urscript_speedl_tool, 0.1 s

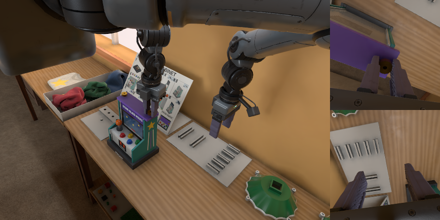R 218 466 529, 0 100 0, -72 0 -70, 68. L -27 478 621, 0 100 0, 85 0 -52, 22. Base. Camera 728, 3 60 80, 100 -6 0

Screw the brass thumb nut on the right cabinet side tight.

speedl(in_tool([0.000, 0.000, 0.000, 0.00, 0.00, 0.00]), a=5) # right
rq_move(71) # right
speedl(in_tool([0.000, 0.000, 0.000, 0.00, 0.00, 0.77]), a=5) # left
rq_move(212) # left
set_base([0.000, 0.000, 0.00])
